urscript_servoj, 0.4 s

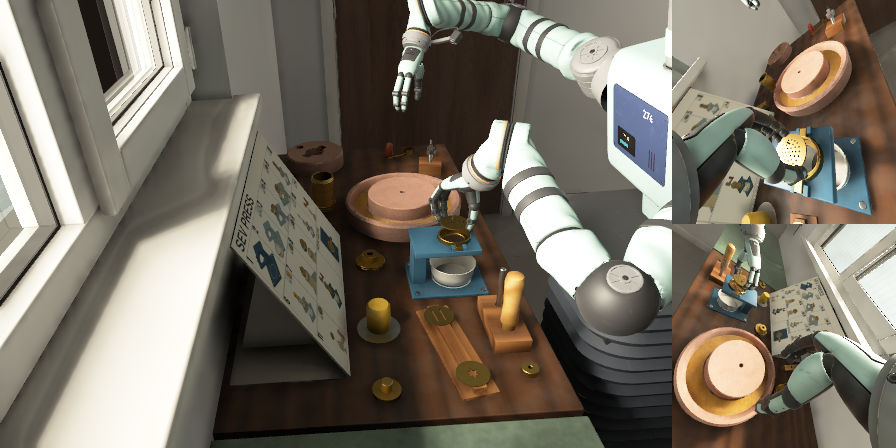R joints 64 92 -34 107 137 -80 1, 489 -291 253, 0 0 -100, 56 83 0, 66, tips 13 0 105, 18 79 106, 4 78 106. L joints 67 48 -45 125 88 -93 59, 450 44 136, 0 1 -100, -64 77 1, 46, tips 13 -10 105, 18 -69 106, 4 -70 105. Torso joints 183. Base. Camera 668 903 661, 0 -86 -52, -100 3 -5
servoj([1.1194, 1.5977, -0.5892, 1.8751, 2.3916, -1.3963, 0.0262]) # right
rq_move(46) # right
set_thumb([0.013, 0.000, 0.105]) # right
set_index([0.018, 0.079, 0.106]) # right
set_middle([0.004, 0.078, 0.106]) # right
servoj([1.1673, 0.8368, -0.7905, 2.1766, 1.5335, -1.6207, 1.0314]) # left
rq_move(108) # left
set_thumb([0.013, -0.010, 0.105]) # left
set_index([0.018, -0.069, 0.106]) # left
set_middle([0.004, -0.070, 0.105]) # left
set_torso([0.183])
set_base([0.000, 0.000, 0.0000])

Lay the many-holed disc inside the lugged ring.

rq_move(44) # right
set_thumb([0.013, -0.001, 0.105]) # right
servoj([1.1328, 0.8307, -0.7939, 2.1813, 1.4905, -1.5999, 1.0263]) # left
rq_move(156) # left
set_thumb([0.013, -0.019, 0.104]) # left
set_index([0.018, -0.063, 0.105]) # left
set_middle([0.004, -0.066, 0.104]) # left
